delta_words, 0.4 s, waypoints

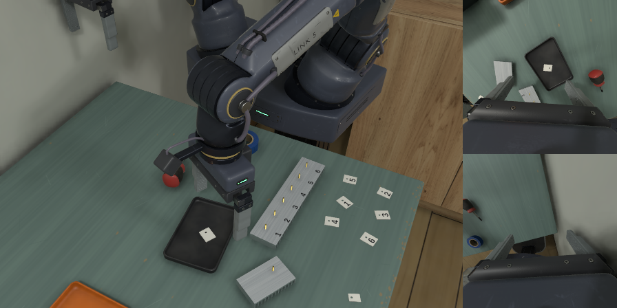R -282 463 843, 0 100 0, -78 0 63, 110. L -19 561 470, -3 100 -2, -54 0 84, 107. Camera 656, 0 69 73, 100 0 0

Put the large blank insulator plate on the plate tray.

R right 0 tipaway 0 L right 12 up 13 near 6 tipaway 1 tipright 2 open 3
